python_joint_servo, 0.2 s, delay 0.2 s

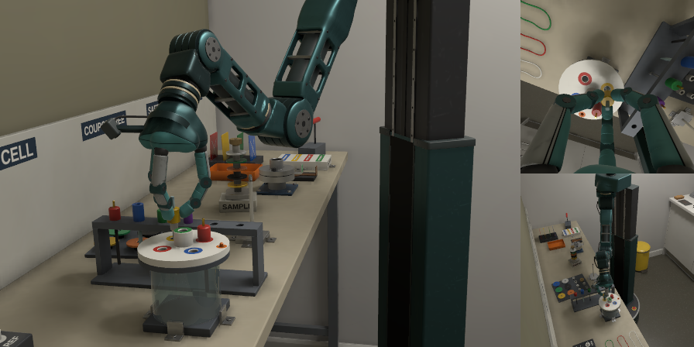R joints -37 30 99 11 -87 162, 476 319 168, 8 0 -100, -53 -84 -5, 14, tips 0 -14 152, 13 8 152, -14 8 152. Torso joints 760. Base. Camera 556 1211 423, -23 -95 -23, -97 25 -3
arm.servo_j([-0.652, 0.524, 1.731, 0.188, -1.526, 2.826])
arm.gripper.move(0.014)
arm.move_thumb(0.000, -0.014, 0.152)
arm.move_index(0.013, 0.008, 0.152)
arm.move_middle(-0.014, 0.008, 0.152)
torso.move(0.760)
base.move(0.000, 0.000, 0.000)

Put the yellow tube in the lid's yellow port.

arm.servo_j([-0.655, 0.480, 1.683, 0.174, -1.426, 2.826])
arm.gripper.move(0.000)
arm.move_thumb(0.000, 0.000, 0.145)
arm.move_index(-0.005, -0.004, 0.141)
arm.move_middle(0.004, -0.003, 0.141)
